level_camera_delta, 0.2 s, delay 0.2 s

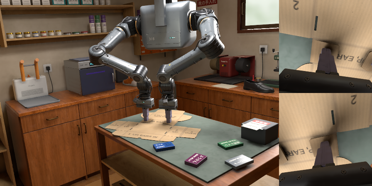R 5 501 1502, -1 100 0, -90 -1 43, 0. L 132 500 1440, 0 100 0, -90 0 43, 0. Base. Camera 1359, -2 22 97, 100 7 0

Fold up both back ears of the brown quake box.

R499471500500500500500 L502470499500500500505 B500500500
